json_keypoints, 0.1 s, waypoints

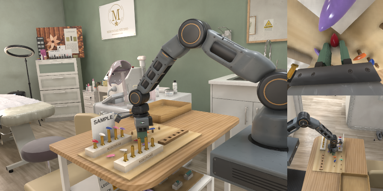R 545 123 22, -1 -1 -100, 81 -59 0, 24. Base. Camera -126 741 391, 71 -68 -19, -70 -71 -5
{"arm": {"points": [545.9, 124.1, 142.3, 527.2, 136.0, 22.3, 562.9, 110.0, 22.3]}, "base": [0.0, 0.0, 0.000]}

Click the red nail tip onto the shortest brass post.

{"arm": {"points": [546.9, 125.3, 157.7, 527.5, 139.2, 37.7, 565.3, 110.9, 37.6]}, "base": [0.1, 0.0, 0.000]}
